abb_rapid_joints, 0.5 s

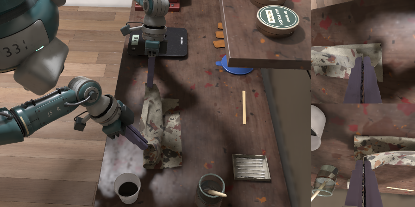R joints 72 -2 -96 86 49 -62 50, 352 137 88, 35 37 -86, -73 68 0, 2. L joints -49 49 41 133 76 -80 55, 198 297 87, 23 -32 -92, -65 65 -39, 2. Torso joints 674. Camera 724 -142 790, -49 43 -76, 67 75 -1
T_ROB_R: MoveAbsJ [72.2,-1.7,-96.4,86.0,49.0,-61.7,50.2], vmax, fine, tool0;
T_ROB_R: g_MoveTo 1.9;
T_ROB_L: MoveAbsJ [-48.6,49.0,40.8,132.9,76.5,-79.8,55.4], vmax, fine, tool0;
T_ROB_L: g_MoveTo 2.0;
Set_torso [674.0];

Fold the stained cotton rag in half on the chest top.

T_ROB_R: MoveAbsJ [83.7,0.5,-88.5,95.8,62.4,-73.9,51.0], vmax, fine, tool0;
T_ROB_R: g_MoveTo 4.4;
T_ROB_L: MoveAbsJ [-47.2,48.6,60.1,128.2,105.5,-93.4,43.7], vmax, fine, tool0;
T_ROB_L: g_MoveTo 4.4;
